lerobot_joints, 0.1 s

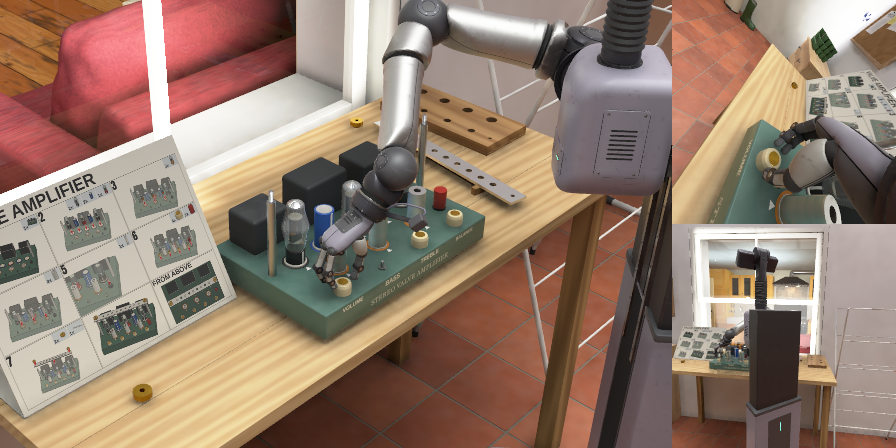R joints 103 10 58 103 52 46 -94, 467 121 92, 0 0 -100, 87 49 0, 29, tips 11 17 104, 20 58 105, 4 58 105, -8 36 46. Torso joints 816. Base. Camera 428 1498 1080, 3 -84 -54, -100 -5 2
{"j1.pos": 103.4, "j2.pos": 10.4, "j3.pos": 57.5, "j4.pos": 103.3, "j5.pos": 52.2, "j6.pos": 45.9, "j7.pos": -93.8, "grip.pos": 36, "thumb_x.pos": 11.2, "thumb_y.pos": 16.8, "thumb_z.pos": 104.1, "index_x.pos": 19.9, "index_y.pos": 57.9, "index_z.pos": 105.3, "middle_x.pos": 4.1, "middle_y.pos": 58.3, "middle_z.pos": 105.1, "ring_x.pos": -8.5, "ring_y.pos": 36.4, "ring_z.pos": 46.4, "t1.pos": 816.1, "forward.pos": 0.0, "left.pos": 0.0, "turn_left.pos": 0.0}

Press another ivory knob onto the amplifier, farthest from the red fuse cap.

{"j1.pos": 109.1, "j2.pos": 11.8, "j3.pos": 59.9, "j4.pos": 105.5, "j5.pos": 59.9, "j6.pos": 46.9, "j7.pos": -97.9, "grip.pos": 66, "thumb_x.pos": 12.2, "thumb_y.pos": 4.8, "thumb_z.pos": 104.1, "index_x.pos": 19.9, "index_y.pos": 72.9, "index_z.pos": 105.3, "middle_x.pos": 5.1, "middle_y.pos": 72.3, "middle_z.pos": 105.1, "ring_x.pos": -8.5, "ring_y.pos": 33.4, "ring_z.pos": 51.4, "t1.pos": 816.5, "forward.pos": 0.1, "left.pos": 0.0, "turn_left.pos": 0.0}
